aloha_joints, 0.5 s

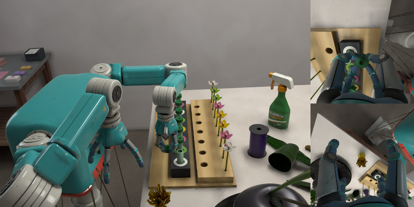R joints 95 81 -48 130 129 -105 -11, 270 -261 310, 0 0 -100, 0 100 0, 126, tips 0 -73 123, 72 0 123, 0 72 123, -72 0 123. L joints 84 31 -63 110 -88 99 -31, 353 43 143, -1 0 -100, -59 -81 1, 27, tips 0 19 123, 20 0 123, 0 -21 123, -20 0 123. Torso joints 609. Base. Camera 562 -931 869, -21 85 -47, 98 20 -7
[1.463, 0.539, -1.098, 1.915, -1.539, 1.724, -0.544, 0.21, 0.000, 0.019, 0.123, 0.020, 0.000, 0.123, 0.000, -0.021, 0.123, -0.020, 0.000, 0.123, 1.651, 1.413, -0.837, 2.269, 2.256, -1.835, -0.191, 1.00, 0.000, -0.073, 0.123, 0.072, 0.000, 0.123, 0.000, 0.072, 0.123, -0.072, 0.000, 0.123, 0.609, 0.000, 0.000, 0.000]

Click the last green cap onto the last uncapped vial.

[1.437, 0.602, -1.101, 1.819, -1.561, 1.718, -0.710, 0.10, 0.000, 0.008, 0.118, 0.003, 0.000, 0.115, 0.000, -0.005, 0.116, -0.004, 0.000, 0.115, 1.652, 1.412, -0.837, 2.269, 2.256, -1.835, -0.190, 1.00, 0.000, -0.073, 0.123, 0.072, 0.000, 0.123, 0.000, 0.072, 0.123, -0.072, 0.000, 0.123, 0.609, 0.000, 0.000, 0.000]
